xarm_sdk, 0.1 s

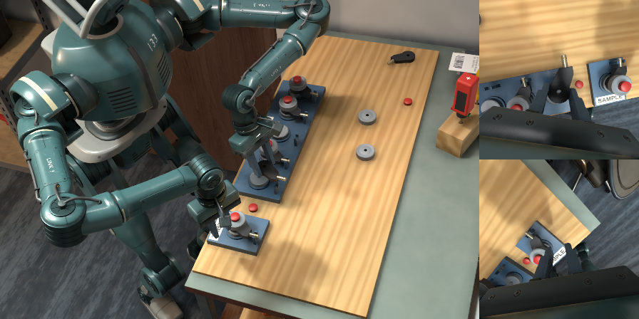R 424 -81 121, 1 0 -100, -18 -98 0, 24. L 371 125 118, 26 0 -97, -1 -100 0, 38. Base. Camera 1190 -576 1390, -52 40 -75, 71 69 -12
right.set_servo_cartesian([423.9, -80.9, 120.9, -179.9, -0.5, -10.5])
right.set_gripper_position(183)
left.set_servo_cartesian([371.3, 124.7, 117.6, -179.8, -15.1, -0.6])
left.set_gripper_position(293)
base.move(0.0, 0.0, 0.0)

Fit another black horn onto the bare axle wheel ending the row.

right.set_servo_cartesian([423.9, -80.7, 120.7, -179.8, -0.5, -10.5])
left.set_servo_cartesian([367.4, 125.4, 116.6, -179.8, -15.1, -0.3])
left.set_gripper_position(221)
base.move(0.1, 0.0, 0.0)
